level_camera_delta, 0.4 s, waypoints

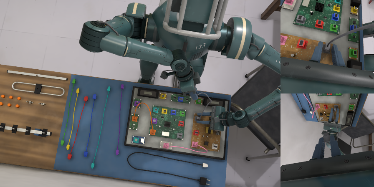R 229 1108 231, 42 80 -42, 7 44 90, 17. L 303 1366 166, -72 69 10, 14 0 99, 26. Base. Camera 1420, 1 98 21, 100 -1 0

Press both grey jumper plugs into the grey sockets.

R497527467498521494483 L551421497 B500500500
